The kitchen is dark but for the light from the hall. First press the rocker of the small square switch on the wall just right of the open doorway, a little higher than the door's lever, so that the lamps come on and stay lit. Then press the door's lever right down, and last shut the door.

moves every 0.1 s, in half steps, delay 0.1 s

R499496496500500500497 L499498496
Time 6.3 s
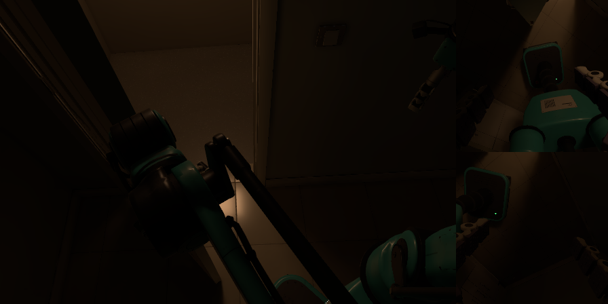C560 R602653379500600500568500573116e581572275 L469649309500600500568500573116e525571219

R493504507504504501500
R479518527508510503492
R464534549517518504500
R453548569523526505496
R448556580529530506500
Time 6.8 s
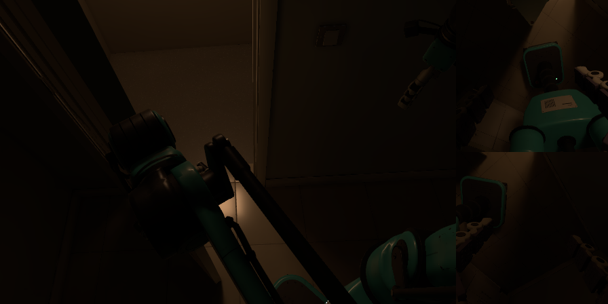C560 R599657384499600505573497569105e582571277 L469649309500600500568500573116e525571219

R447560584531532508496
R449560582534530510500
R452558579534530510496 L501496496
R456556579534528512500
R458554576536528511497
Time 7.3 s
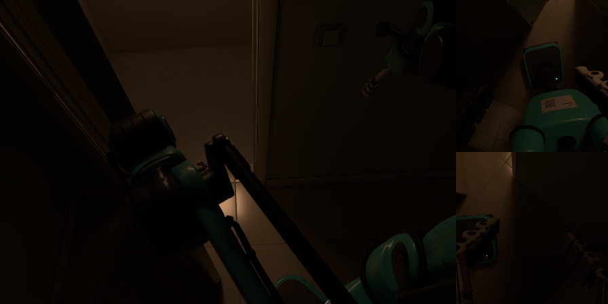C560 R589669401498597525585489551095e584571286 L469649309500600500568500573116e525571219

R462552574536528511500
R463552572536526511496
R467550571536526511500
R469548569536524513497
R471546567538524513500
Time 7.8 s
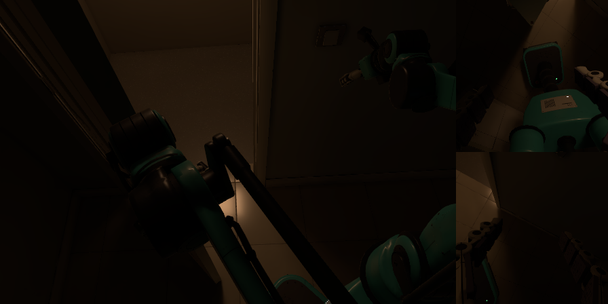C560 R580683419498586551595486527085e583572299 L469649309500600500568500573116e525571218

R473544566538524513497
R475542566536524513500
R476542564536524513497
R476540564536522515500
R478540564536522515500
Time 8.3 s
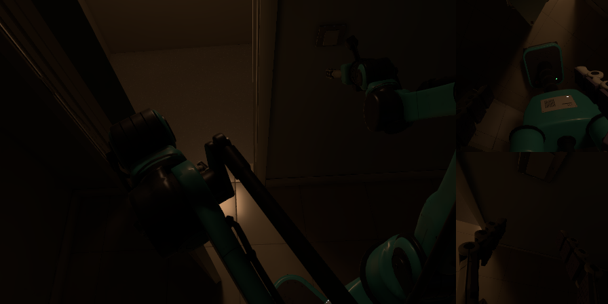C560 R574693434502569572599491506078e581577319 L469649309500600500568500573116e525571218

R482534557532520514500
R484528547526518513500
R488518530517512508500
R494508513509506505497
hold
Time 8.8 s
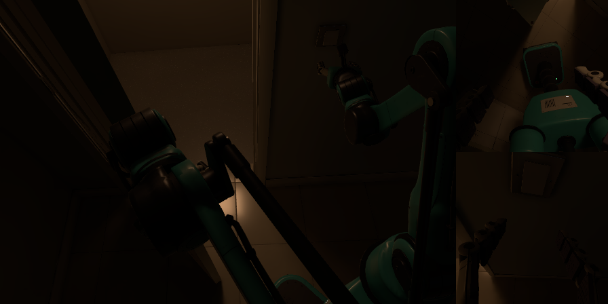C560 R571700445507554584600499492078e575588339 L469649309500600500568500573116e525571218

hold
hold
hold
hold
hold
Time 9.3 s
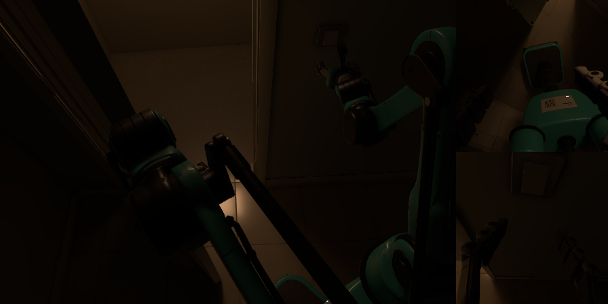C560 R571701445507553584600500492075e575589340 L470649309500600500568500573116e525571218

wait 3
R501492496
hold
R501492494
hold
hold
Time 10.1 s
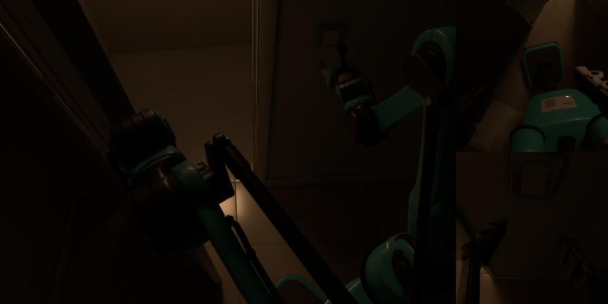C560 R571700445507553584600500492075e575588339 L469649309500600500568500573116e525571218

hold
R498500533500500500460
R495502565500500500460
R494502588500500500460
R496500587502500500460
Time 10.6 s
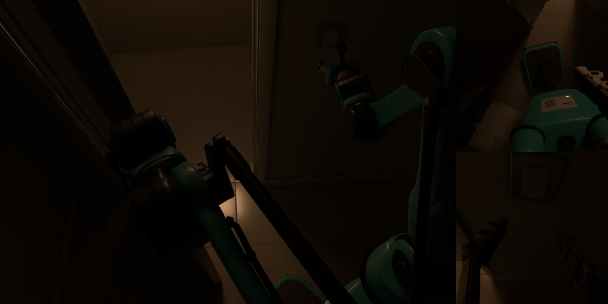C560 R570701449507553584600500492073e575590341 L469649309500600500568500573116e525571218

R497498569502500500460
R499494549502500500467
R500494530
R501494520
R500496516
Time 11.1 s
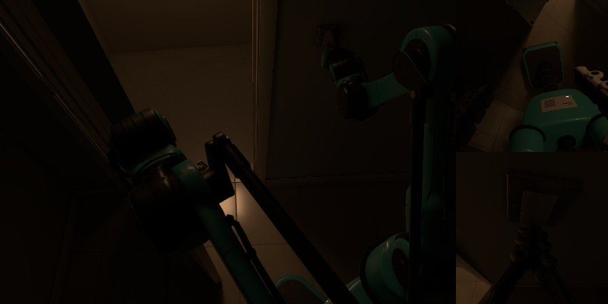C560 R570701464507553584600500492000e575594347 L470649309500600500568500573116e525571218

R500496512
hold
hold
hold
hold
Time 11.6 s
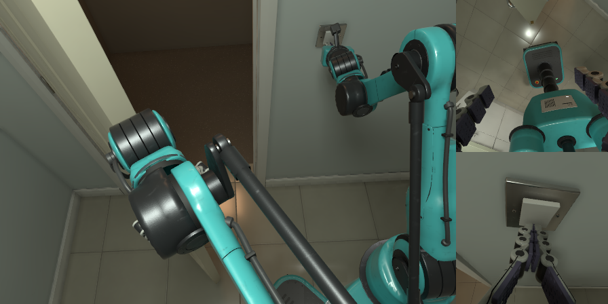C560 R570701466507553584600500492000e575595348 L470649309500600500568500573116e525571218

R502488482500498500514 L488508487510498497496
R502478457500498500540 L475520479519498491478
R502460429500500500540 L457534468528496486500
R503442407502500500540 L444540463536496481460
R503432401502500500540 L435546467539494478469
R503428405500500500540 L430548477541494478482
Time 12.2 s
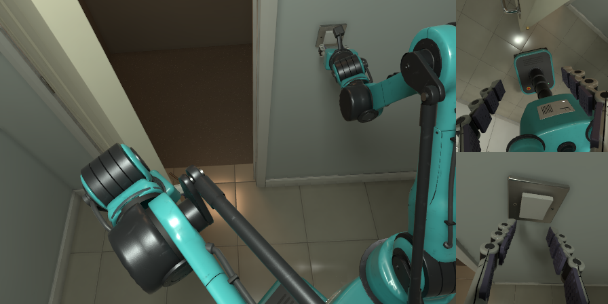C560 R570696457507553584600500492054e575589340 L464654305507599514566485574077e528571217

R503434417500500500540 L428548490541494478500
R502442429500500500527 L427548498542494480500
R502456441 L424548504541494478500
R502466455 L422548509539494478500
R502478471 L422548517539496478500
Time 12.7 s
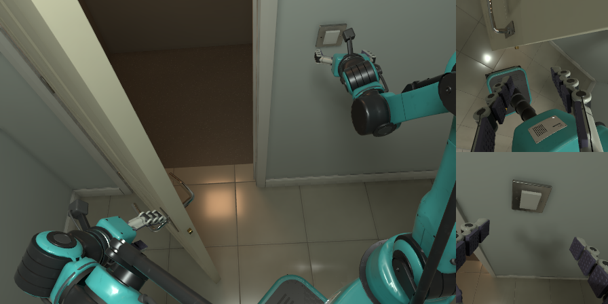C560 R571684441507553584600500492116e578578321 L450664303521589541559455568060e518571225

L420550523539496476500
L421550529539494476500
L422548533539494474500
L424548535539494474500
L424548537539494474500
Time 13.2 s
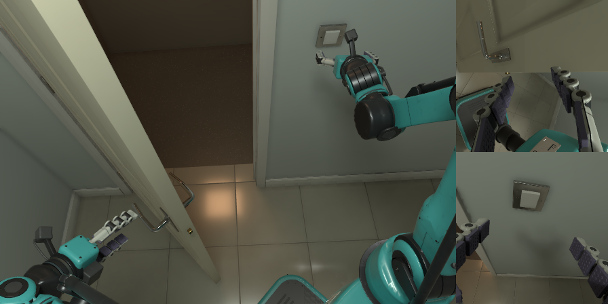C560 R571681437507553584600500492116e578576317 L431676309534566568544426550060e490578235

L425548539539494474500
L429548540539492476500
L440542536533494479500
L455532528526494482500
L474518516517496490500
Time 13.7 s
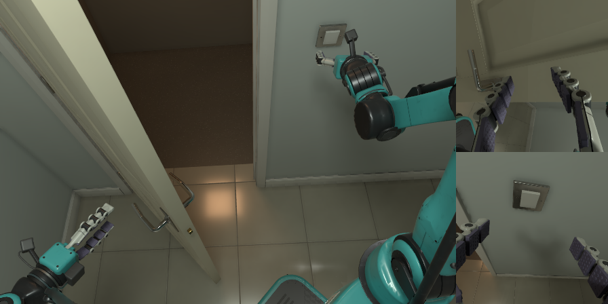C560 R570681437507553584600500492116e578576317 L415687318540537584527408528060e462598241

L491506505507498495500
hold
hold
hold
hold
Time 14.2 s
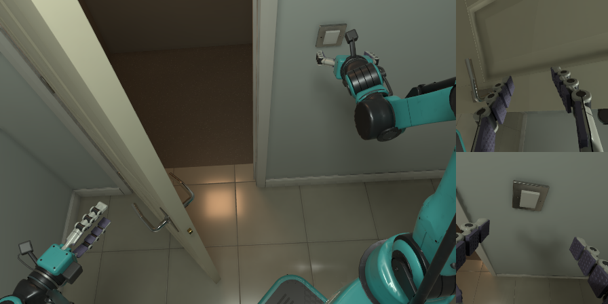C560 R571681437507553585600500492116e578576317 L412689320540529587522405522060e457604242

hold
hold
R502498500 L502494498
hold
L502494498
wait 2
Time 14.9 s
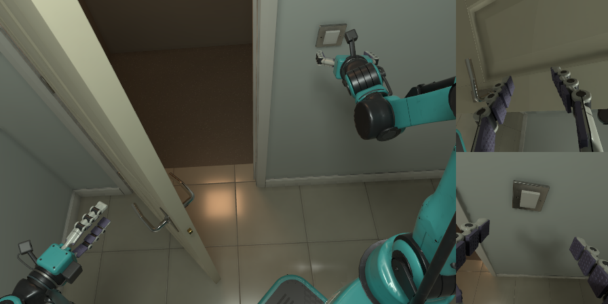C560 R571681437507553585600500492116e578576317 L412689320540529587522405522060e457604242

R502500498 L502500498
R502508498e499512504 L502508498e496516503
R502520498e499526504 L502520498e498528502
R502534498e498540502 L502534500e498542502
R502546498e499550506 L502546500e496554503
R502560498e496558513 L502558498e492564503
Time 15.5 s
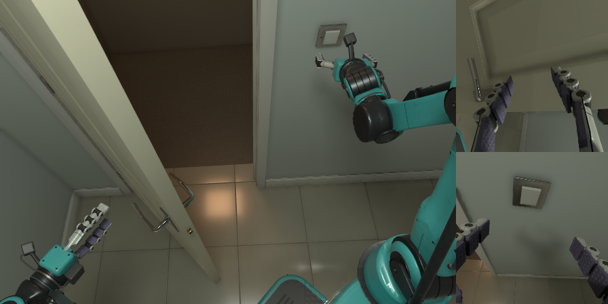C560 R571684437507553585600500492116e578580317 L412692320540529587522405522060e457607242

R502564500e496562517 L502564498e492568503
R502562500e496562515 L502562498e492566503
R502556500e497558506 L502556498e494562503
R504552497e499556504 L502552498e496560503
R504550497e498556502 L502550498e498558502
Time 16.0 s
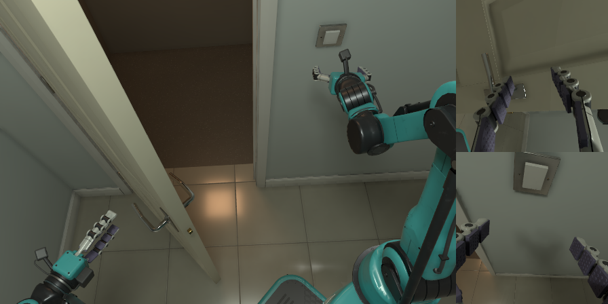C560 R571698437507553585600500492116e578592319 L412706320540529587522405522060e457620242

R502552498e498556502 L502552498e498560502
R502554498e497558506 L502554498e496560503
R502554498e499558504 L502554500e496560503
R502554498e499558504 L502554500e496560503
R502552498e499556504 L502552498e496560503
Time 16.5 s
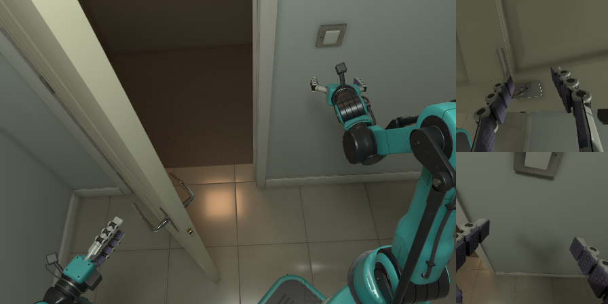C560 R571710437507553585600500492116e578604319 L412718320540529587522405522060e457632242

R502552498e499556504 L502552498e496560503
R502552498e498556502 L502552498e498558500
R502550498e498554502 L500548498e498556502
R502542498e499550496 L500542498e500552500
R502530498e501544490 L502530498e504542499
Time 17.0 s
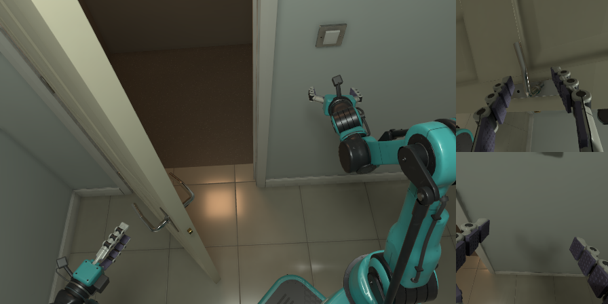C560 R571722437507553585600500492116e578616319 L412730320540529587522405522060e457644242

R502516498 L502516498
hold
hold
hold
L517510532500500500496
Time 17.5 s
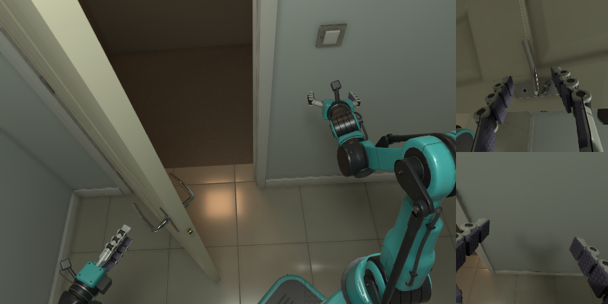C560 R571726437507553585600500492116e579621317 L412734320540529587522405522060e457649242

L531520562500500500488
L539524579
L536522574502500500479
L528516557
L519512538
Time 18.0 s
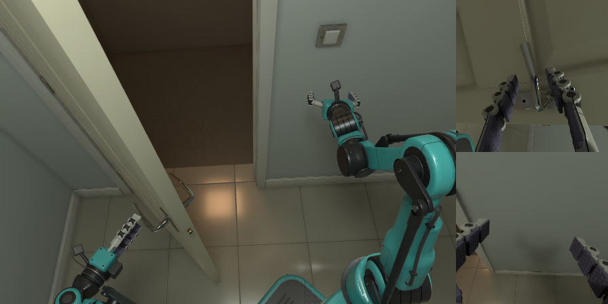C560 R571726437507553584600500492116e578621317 L417738331540529587522405522036e458651248

L513506520
hold
hold
L502496498500500500466
hold
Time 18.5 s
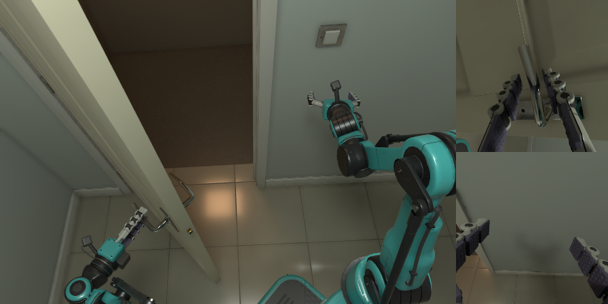C560 R571726437507553585600500492116e578621317 L420740337540528587522405521034e458653251

hold
hold
hold
hold
L500500498500500502500
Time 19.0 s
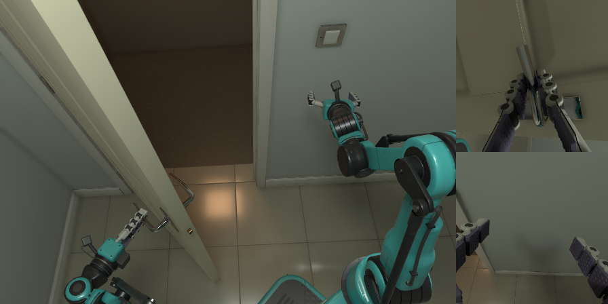C560 R571726437507553585600500492116e578621317 L420739337540528587521405521016e458652251

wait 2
L500508498491500493500
L500516498481500482500
L502522498472500474500
L503526495468500470500
L503528495465502468500
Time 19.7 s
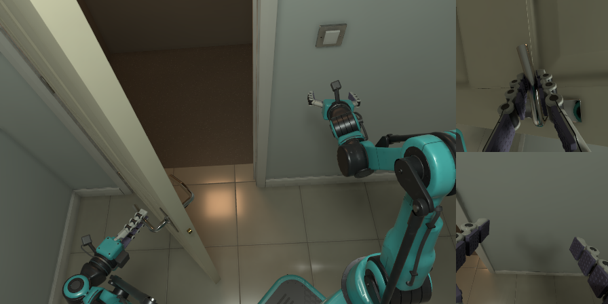C560 R571726437507553585600500492116e578621317 L420741337543533584513405530015e458653252

L505528493465502466500
L507526493465502466500
L509526491465500466500
L511524490467500468500
L511524488468500470500
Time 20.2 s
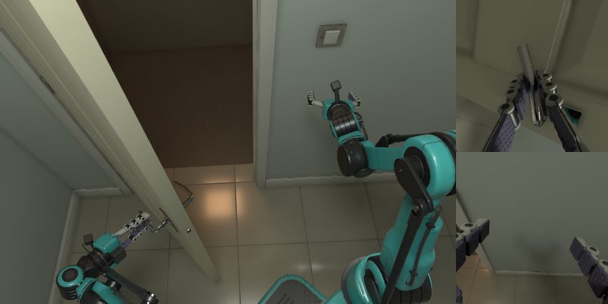C560 R571726437507553585600500492116e578621317 L420746336552541574490416554015e457656254

L511520490472502476500
L511516492479502479500
L521512503486498488500
L533508518495494495500
L554508539495490497500
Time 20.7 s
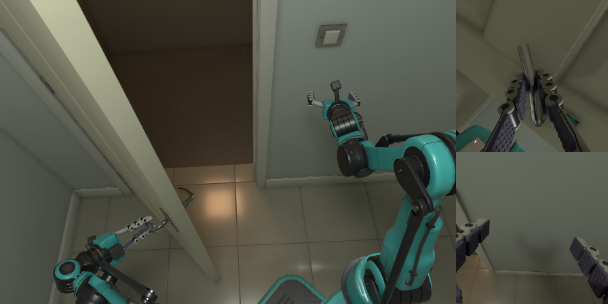C560 R571726437507553585600500492116e578621317 L422749335560544567476430567015e455659256

L572508557496486499500
L589508577496482499500
L597508590496480499500
L600508599496480499500
L599508604498480498500
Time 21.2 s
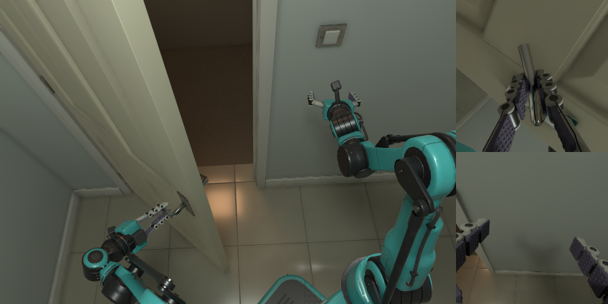C560 R571726437507553585600500492116e578621317 L436749347552544574467431564015e463653261

L594508608498480498500
L590508611496478501500
L586508613496478501500
L582508616496478501500
L577508619498478498500
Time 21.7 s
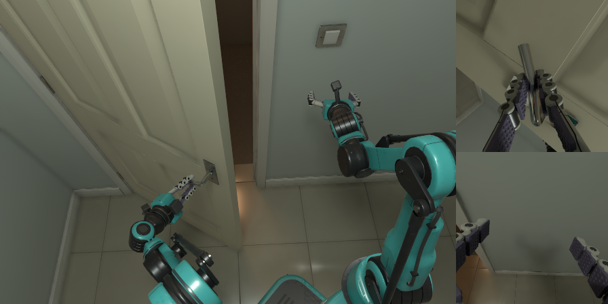C560 R571726437507553585600500492116e578621317 L455749371538544582456431557015e476649272

L573508621498478498500
L570508626498478498500
L564508629498478498500
L560508631498480498500
L554508632498480498500
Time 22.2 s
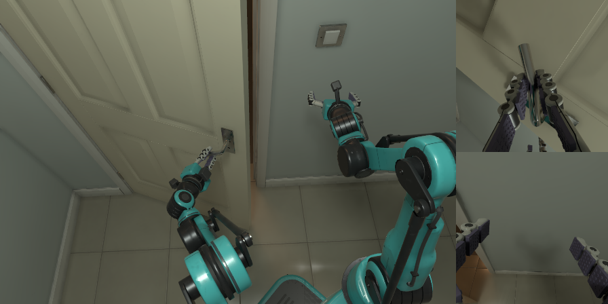C560 R571726437507553585600500492116e578621317 L469749398522544587446431548015e489651283

L550508632498480498500
L545508635498478498500
L541508636498478498500
L535508637498478498500
L530508627500482498500
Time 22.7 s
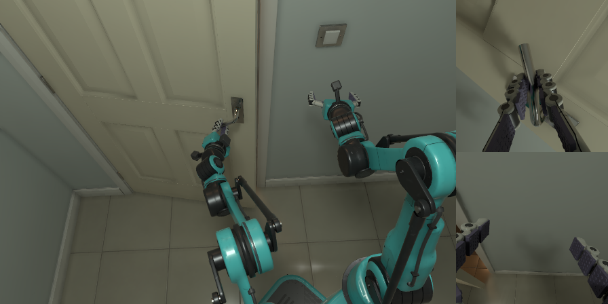C560 R571726437507553585600500492116e578621317 L478749424508544589439431539015e500660294

L523508612500484498500
L519508592500486498500
L514508575500488498500
L512508557500492498500
L510508541500494498500
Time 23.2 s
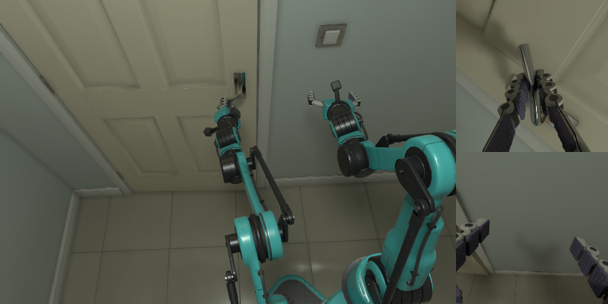C560 R571726437507553584600500492116e578621317 L482749450494544590434431530015e506675303

L508508531
L509508523498498498500
L508508515
R500498500
hold
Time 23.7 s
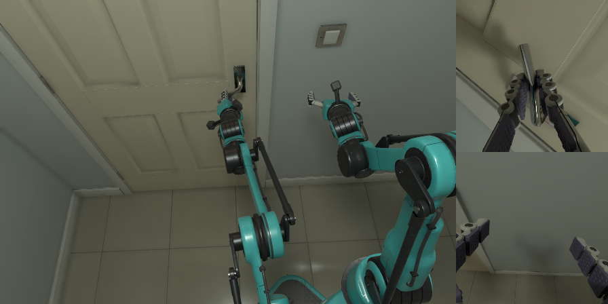C560 R571726437507553585600500492116e578621317 L483749457490544589433431527015e507681305

hold
L507508509
R500498500
L506504511499500504500
R500498500 L501498510498500518500
L497492510496500533500
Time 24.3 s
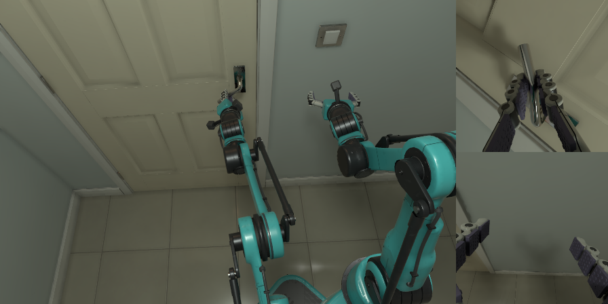C560 R571726437507553585600500492116e578621317 L483749457490544589433431527015e507681305

L493486511496500545500
L493482511497502549500
L493480511497502551500
L495480511499502551500
L495478511497502553500
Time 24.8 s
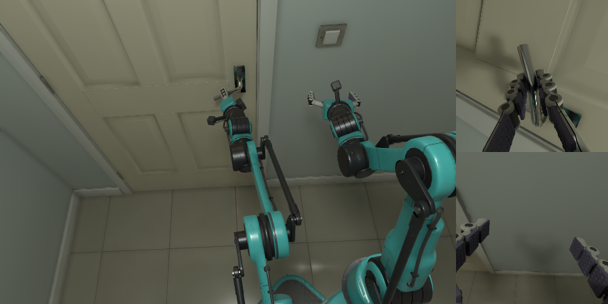C560 R571726437507553585600500492116e578621317 L481746457479542588452417528015e510680305

L497478510497502553500
L499478510497502551500
L501480510498502547500
L501484510499504538500
L503490504500504528500
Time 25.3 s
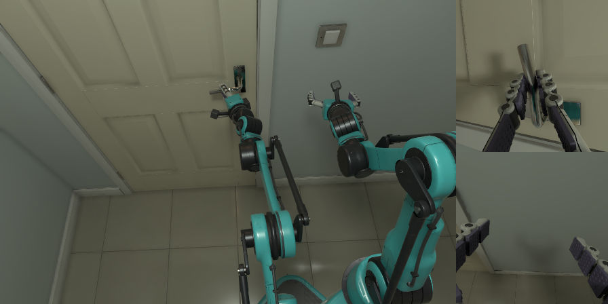C560 R571726437507553585600500492116e578621317 L480740457464533587486406530015e514679306

L501496492500506516500
L500500488
L500502486499506506500
hold
R501496496
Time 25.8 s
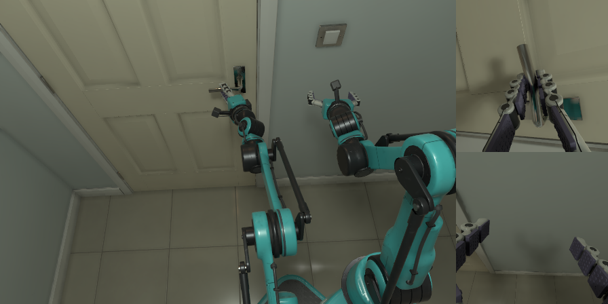C560 R571726438507553584600500492116e578621317 L480739457463529588497405530015e514677305

L501500492
hold
L501500492501500504540
L501500494501500504540
L501502496501500504540
L502500498501502504540
